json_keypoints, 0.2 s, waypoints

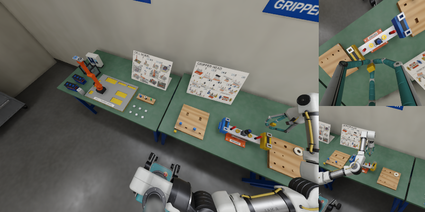R 614 -511 259, 0 1 -100, 88 47 1, 12, tips 0 -12 199, 10 6 200, -12 7 199. Base. Camera 116 16 970, 43 20 -88, 41 -91 -1
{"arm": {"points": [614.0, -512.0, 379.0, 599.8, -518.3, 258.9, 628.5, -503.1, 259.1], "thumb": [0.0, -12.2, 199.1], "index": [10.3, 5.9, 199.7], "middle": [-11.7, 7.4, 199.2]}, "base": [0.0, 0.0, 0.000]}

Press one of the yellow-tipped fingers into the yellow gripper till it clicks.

{"arm": {"points": [613.8, -548.5, 358.0, 605.5, -552.9, 238.0, 623.0, -543.2, 238.0], "thumb": [0.0, -5.8, 197.4], "index": [3.2, 1.7, 197.3], "middle": [-4.1, 2.5, 196.4]}, "base": [0.1, 0.0, 0.000]}
